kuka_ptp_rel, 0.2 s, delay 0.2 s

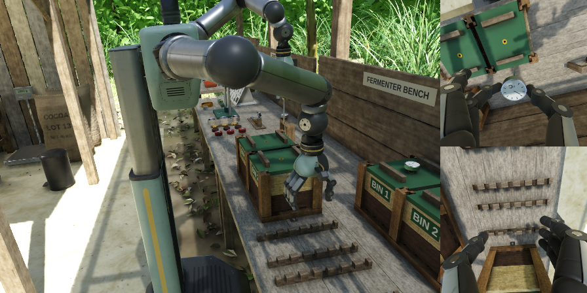R joints 105 72 -126 114 -69 -5 -56, 414 -407 194, 0 -1 -100, -99 -10 0, 90, tips 0 -55 145, 23 53 146, 0 53 147, -23 53 147. L joints 125 24 -114 115 -69 24 74, 464 96 390, 1 1 -100, 24 97 1, 38, tips 0 29 145, 23 -78 144, 0 -26 146, -23 -79 145. Torso joints 842. Base. Camera 152 -1165 690, 2 93 -38, 99 -6 -8

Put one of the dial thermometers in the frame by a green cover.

R: PTP_REL {A1 -0.08, A2 -0.07, A3 -0.02, A4 -0.01, A5 0.08, A6 -0.06, A7 0.05}
R: GRIP(90.3)
L: PTP_REL {A1 -1.09, A2 -6.47, A3 3.02, A4 -2.35, A5 0.25, A6 0.52, A7 5.23}
L: GRIP(22.8)
